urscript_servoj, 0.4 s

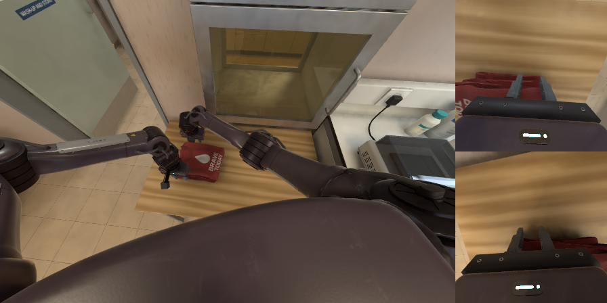R joints 52 -9 -45 31 -38 -61 -80, 631 23 62, 24 -5 -97, -40 -92 -6, 32. L joints 80 30 -114 96 -62 -11 131, 429 124 74, 0 0 -100, 40 92 0, 35. Torso joints 786. Base. Camera 123 -17 741, 50 -13 -86, -26 -97 0
servoj([0.8988, -0.1633, -0.7801, 0.5476, -0.6709, -1.0685, -1.3996]) # right
rq_move(181) # right
servoj([1.4039, 0.5264, -1.9905, 1.6693, -1.0764, -0.1968, 2.2862]) # left
rq_move(173) # left
set_torso([0.786])
set_base([0.000, 0.000, 0.0000])

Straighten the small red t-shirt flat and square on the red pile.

servoj([0.8821, -0.1509, -0.7827, 0.5852, -0.6866, -1.0822, -1.3796]) # right
